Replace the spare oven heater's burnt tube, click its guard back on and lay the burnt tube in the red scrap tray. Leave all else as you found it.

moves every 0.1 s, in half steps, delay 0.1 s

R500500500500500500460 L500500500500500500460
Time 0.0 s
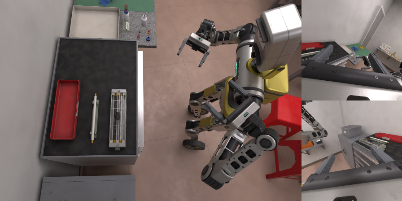C569 R568717388454512412411491545110e628768462 L576662324435506576575487565110e588721254

R498500502500500500460 L496502503498502500460
R495502507502502498460 L487506507496506500460
R488504515505504495460 L472512515492512501466
R481506524507506493460 L457520523488520501500
R474508533507510491500 L444528532484524500500
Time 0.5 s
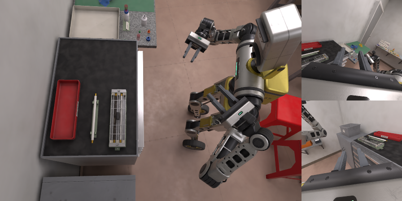C569 R566717391452516414412492547021e627766464 L570665327442511581581491558040e585724257

R469510543510512487500 L437534539480528502500
R468510547512512485500 L434544545480530502500
R466510550514514486500 L436552551480528500500
R468510551514516486500 L441558555480528500500e467518538
R472510549514514486500 L449564558480528502500
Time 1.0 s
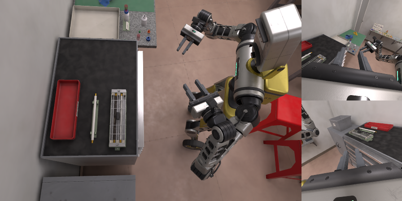C569 R558720402445530422418497556021e624761470 L554676339464526589593500538040e580728263

R476512550514514486500 L456570561480528502500
R478512548514514486500 L463574560480528502500
R480512546514514486500 L471576561480528502500
R480514546514514484500 L479578562480528502500
R480514548514516484500 L485580559480528502500
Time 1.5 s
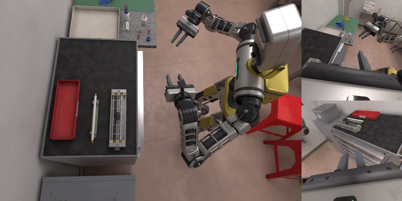C569 R551724417441550436427500568021e622751479 L543699358491546589600506507040e570734277

R480512548514514486500 L487578555480528500500
R478512548514514486500e487478510 L488576553480528500500
R476510550512514485500 L486572551480530502500
R474510547512514485500 L482568548480530502500
R476510548514514486500 L476566548480528502500
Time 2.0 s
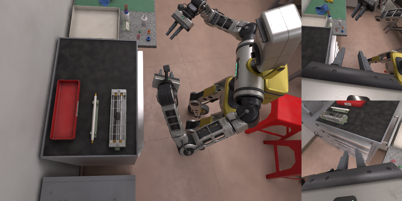C569 R544727430442566452437501578021e618744482 L538720373515562577597505477040e563736291

R479510542512512487500 L473562543480526502500
R484508534509510491500 L469556539482524500500
R489504525507508493500 L474542531486520500500
R492502515505504495500 L483526520492512501500
R495502505502502498500 L491514509496506502500
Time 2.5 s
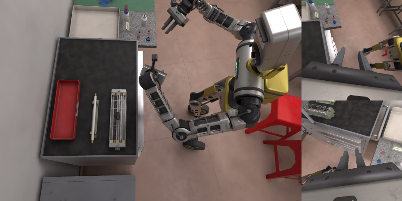C569 R540729439445574462443500582021e616740483 L532732382529572563591500458040e558732303

hold
R500500500 L500500502
hold
hold
B503500504
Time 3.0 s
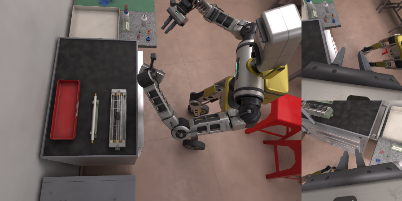C569 R540729439445574462444500583021e616739483 L531734383530573561590500456040e558731305

B512500515
B523501530
L494502497 B534501543
R496502498 L497502496 B543502554
R498500498 B550503563
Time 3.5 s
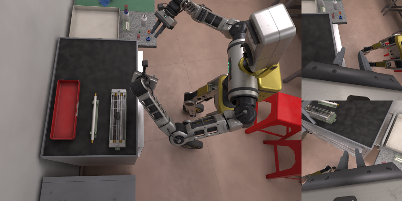C569 R522729429449574457435500576021e597739482 L519733372523573564594500466040e554731299

L498502498 B554503569
B556503571
B555504569
R500500498 B551504565
B545503558
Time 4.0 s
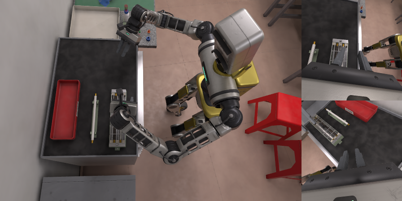C569 R477729391464574444416500555021e529739461 L490734335504573568600500494040e545732274

R502498500 B537502548
L502498502 B528501536
B517500522
R503498504 L502498504
R503498506
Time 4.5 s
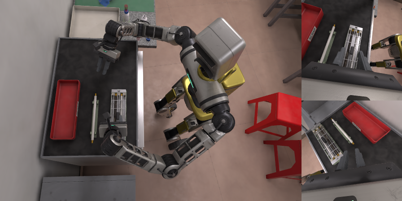C569 R462729371471575440410500544021e506739448 L482734318496573568600500506040e543732264

hold
hold
hold
hold
L502504502
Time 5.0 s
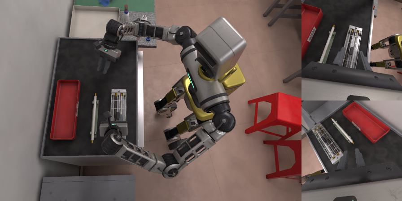C569 R463729373470574440411500545021e507739448 L482733319496573568600500506040e543731264

L501522508498502500500
L502544514494504499500
L503560523494504499500
L505568527494502499500
L505560523496502500500
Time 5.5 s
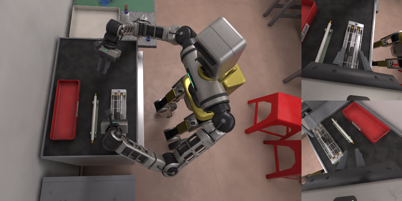C569 R462729373470574440411500545021e507739448 L483744323498576566600500504040e544735266

L504548519
L503530510
L501516506
L500506502498500502500
hold
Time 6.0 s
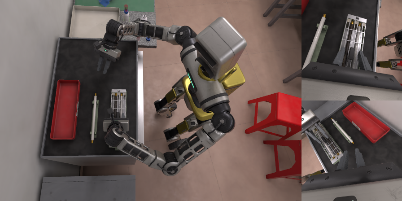C569 R462729372470574440410500545021e506739448 L484754326498576564600500503040e546740267

L500498500500500500500
L500500500500500500460
hold
hold
hold
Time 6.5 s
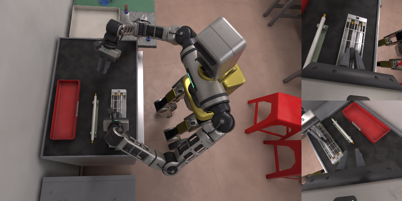C569 R462729373470574440410500545021e506739448 L483754327498577564600500503013e546740267

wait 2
L500492500
L500484500
L500472500
L500458498
R505504491500496500500 L502454498500500498500
R509510479502492500500 L503440492
R515516459502488500500 L520446466
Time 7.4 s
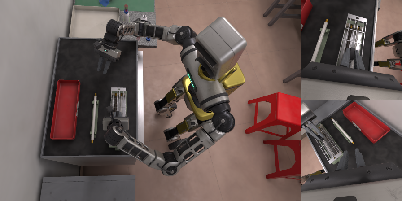C569 R463729372471574440410500544021e506739448 L484746326498577564600500503013e544737267

R523520444502482498500 L537462440e532480449
R526524433504478498500 L549480423e550488439
R528526431504476498500 L554492418e562492437
R528528431504476500500 L554498416e568486436
R528528431504478500500 L552498416
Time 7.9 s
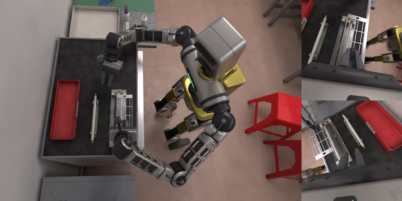C569 R470736355484577438403500525021e502742435 L495737308498577564600500503013e557731251

R528526431504478498500 L552498416
R528526431504476498500 L554498416e574480454
R526526435504478498500 L550498421e571472458
R523524442502480498500 L542498433
R517518458502484500500 L530500453
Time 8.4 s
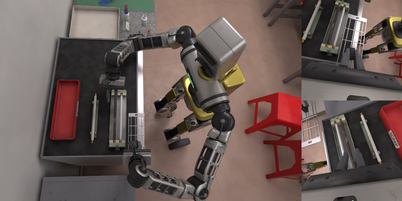C569 R477743337497579439400500505021e500743424 L509736287498577564600500503013e573727241

R511510473500490500500 L520498470
R505504489500496500500 L510498487500500500500
hold
hold
R500500500 L498500500
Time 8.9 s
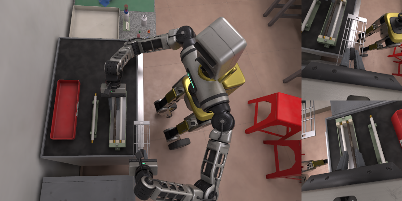C569 R480745331502580440400500497021e499743419 L514736280498577564600500503013e579725238

hold
hold
Re494486513
Re487468527
Re484458532
Re486456533
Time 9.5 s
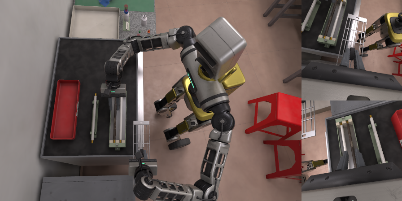C569 R480745331502580440400500497021e498740422 L513736280498577564600500503013e579725238

Re489460529
hold
hold
hold
R501514492
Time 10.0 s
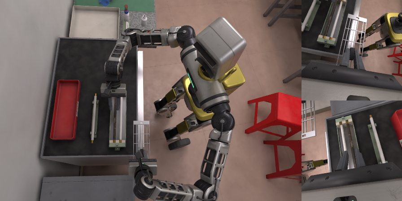C569 R480745331502580440400500497021e495732427 L513736280498577564600500503013e579725238

R500530482
R501542474
R499546472
R501540474
R500532482
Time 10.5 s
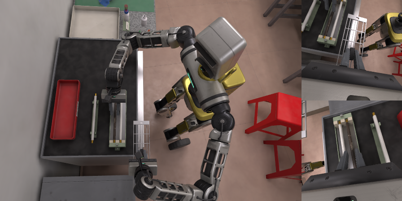C569 R480754325502580440400500497021e496736423 L513736280498577564600500503013e579725238

R501520488
R501510494
R500504498
hold
hold
